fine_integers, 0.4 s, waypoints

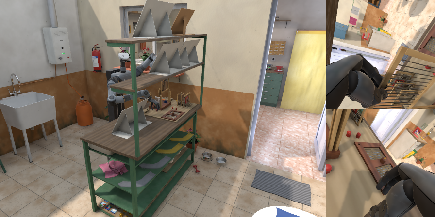R 590 -123 995, 0 -1 -100, 84 55 0, 37, tips 17 20 124, 26 73 125, 6 73 125, -13 40 67. L 545 170 1267, 5 51 -86, -100 -2 -6, 0, tips 17 -38 123, 24 -54 125, 6 -54 124, -13 -42 57. Base. Camera 1816 -1952 1857, -49 80 -36, 85 52 0
58973,-12343,99512,14927,27611,-75,3656,1669,2017,12397,2591,7317,12508,560,7331,12471,-1309,4002,6666,54451,16954,126704,-19358,18654,4609,0,1655,-3764,12317,2409,-5396,12517,560,-5432,12415,-1347,-4207,5724,0,0,0

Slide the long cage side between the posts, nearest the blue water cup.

58969,-12348,99513,14926,27612,-73,3636,1679,2006,12399,2625,7298,12527,560,7338,12467,-1332,4006,6590,54614,17210,125955,-19184,18751,4407,0,1983,-6228,11214,2308,-3889,11826,560,-4380,11889,-1324,-4131,5763,0,-3,1
